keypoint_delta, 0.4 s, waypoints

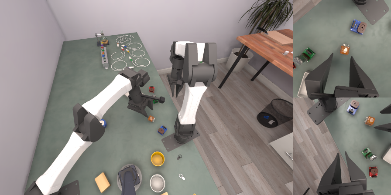R 157 543 453, -4 94 -33, -100 -5 -1, 18. L 15 584 368, 24 97 -8, -50 5 -86, 51. Camera 640, 0 78 63, 100 0 0

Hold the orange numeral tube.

R500500500500500500500500500 L504500501505500502503499503
